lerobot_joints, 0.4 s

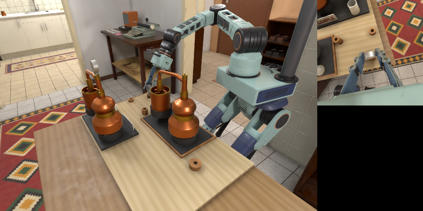R joints 107 79 85 132 88 -46 13, 438 -198 828, 53 14 -83, 25 -97 -1, 37. Torso joints 286. Camera 666 660 1271, -26 -81 -53, -94 33 -5
{"j1.pos": 106.6, "j2.pos": 79.0, "j3.pos": 84.8, "j4.pos": 131.9, "j5.pos": 87.8, "j6.pos": -45.9, "j7.pos": 13.4, "grip.pos": 27, "t1.pos": 286.3}

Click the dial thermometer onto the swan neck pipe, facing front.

{"j1.pos": 106.0, "j2.pos": 73.7, "j3.pos": 95.2, "j4.pos": 133.6, "j5.pos": 96.8, "j6.pos": -50.0, "j7.pos": 16.4, "grip.pos": 20, "t1.pos": 285.6}
